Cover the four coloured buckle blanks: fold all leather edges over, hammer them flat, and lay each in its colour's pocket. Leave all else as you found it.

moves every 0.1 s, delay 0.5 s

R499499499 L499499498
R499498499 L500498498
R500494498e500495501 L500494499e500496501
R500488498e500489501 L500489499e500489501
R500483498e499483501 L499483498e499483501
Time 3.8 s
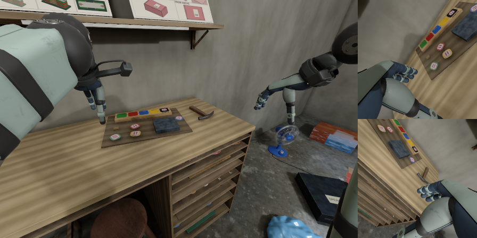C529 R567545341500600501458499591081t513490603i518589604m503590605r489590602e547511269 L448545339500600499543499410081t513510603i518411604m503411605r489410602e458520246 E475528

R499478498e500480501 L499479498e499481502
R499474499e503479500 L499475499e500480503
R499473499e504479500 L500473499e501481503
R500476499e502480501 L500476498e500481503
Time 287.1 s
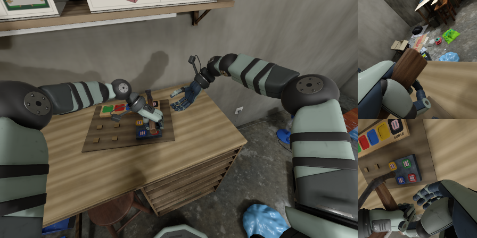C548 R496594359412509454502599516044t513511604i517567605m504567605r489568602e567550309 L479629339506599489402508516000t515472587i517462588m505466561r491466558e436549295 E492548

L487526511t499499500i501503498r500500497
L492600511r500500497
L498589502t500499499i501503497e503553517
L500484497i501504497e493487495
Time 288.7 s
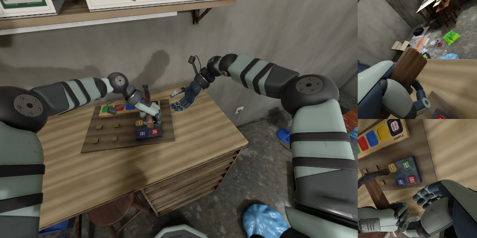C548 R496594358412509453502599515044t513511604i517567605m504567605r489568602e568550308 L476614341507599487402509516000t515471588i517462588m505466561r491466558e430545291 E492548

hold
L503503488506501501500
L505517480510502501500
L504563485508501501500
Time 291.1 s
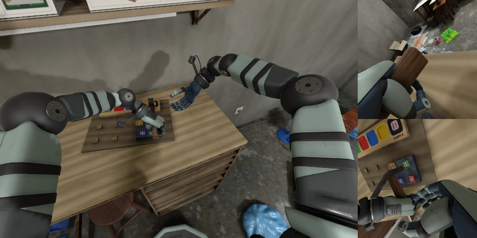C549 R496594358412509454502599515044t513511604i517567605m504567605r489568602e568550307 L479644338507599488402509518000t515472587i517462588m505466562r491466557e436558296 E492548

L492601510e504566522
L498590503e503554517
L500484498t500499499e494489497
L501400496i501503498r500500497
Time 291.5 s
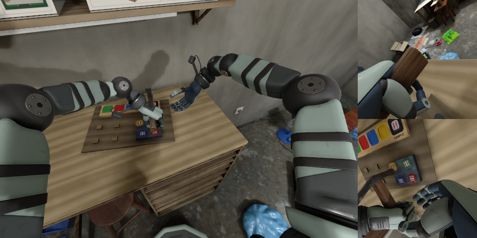C548 R496593359412509454502599516044t513511604i517567605m504567605r489568602e568550309 L476614342506599489402508518000t515471588i517462588m505466561r491466558e431545293 E492548

L502413493i501503497r500500497
L500467495r500500497
Li501504497
L499502503
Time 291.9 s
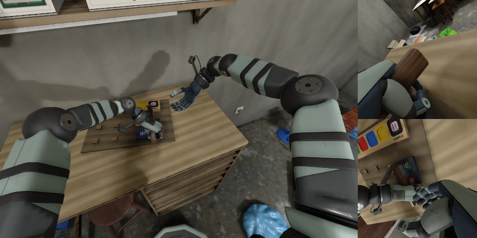C549 R496594358412509454502599515044t513511604i517567605m504567605r489568602e568550306 L475635342507599486402509517000t515471588i517462588m505466561r491466559e432557294 E492548

Li501503498
hold
hold
hold
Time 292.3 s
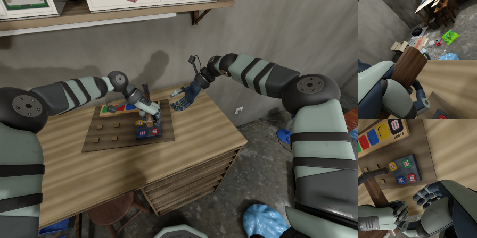C548 R496594359412509454502599516044t513511604i517567605m504567605r489568602e568550309 L475614343506599488402508517000t515471587i517462588m505466561r491466558e429546292 E492548

hold
L503501485503500500500
L507502468505501500500
L508502461505501501500
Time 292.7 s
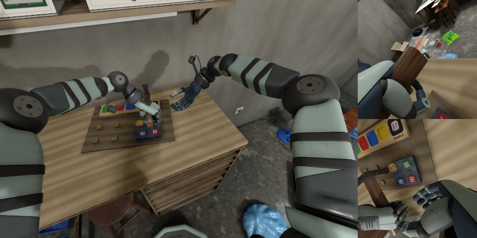C548 R496594358412509454502599515044t513511604i517567605m504567605r489568602e568550308 L475614342507599487402509517000t515471587i517462588m505466561r491466558e429546291 E492548

L507502462505501501500
L506503466505500501500
L505512472504500501500
L503556484
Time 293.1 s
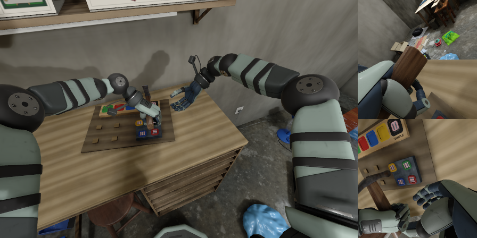C548 R496594358412509453502599515044t513511604i517567605m504567605r489568602e568550307 L477615334507599491402508518000t515471587i517462588m505466561r491466558e431539288 E492548

L501605495
L499574499
L499471500i501503497
L498397499t500501500i501502498r500500497
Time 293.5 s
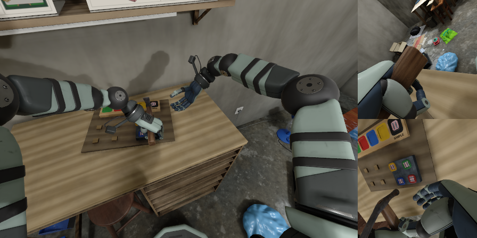C548 R496594358412509454502599515044t513511604i517567605m504567605r489568602e568550308 L479617323506600496402506519000t515471587i517462588m505466561r491466558e436528282 E492548

L496416498i501503498r500500497
L492475502r500500497
L492552508t500499500
L495608508
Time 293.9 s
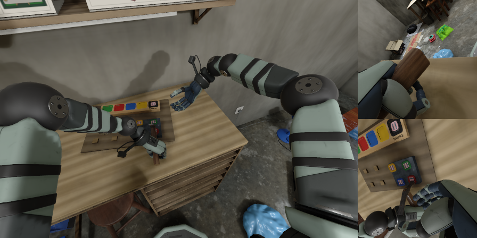C549 R496594358412509454502599515044t513511604i517567605m504567605r489568602e568550306 L479637321505600495402506519000t515471587i517462588m505466561r491466559e439538288 E492548

L499574502
L500470497e495480488
L502397495t499501500i500501499r500500497e489438461
L511416494t500499500i501502498r500500497
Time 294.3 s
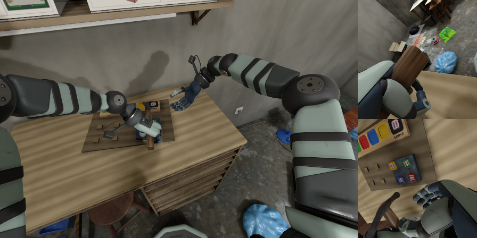C548 R496593359412509454502599516044t513511604i517567605m504567605r489568602e567550310 L477625325505600497402506519000t515472588i517463588m505466561r491466557e436533287 E492548

L516477498r500500497
L512553505t500498499i501503498
L504608506t500499499i501503498
L500574500
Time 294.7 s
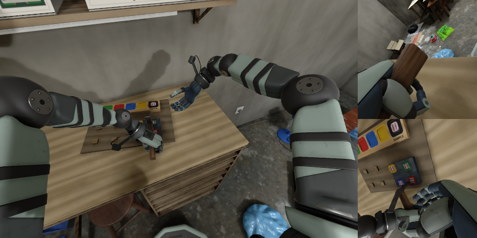C548 R496594358412509453502599516044t513511604i517567605m504567605r489568602e568550308 L478619323506600497402506519000t515472588i517462588m505466561r491466558e436531284 E492548

L499470497
L498397497t499500500i501502498r500500497
L496416502t500499500i501503498r500500497
L491477510r500500497
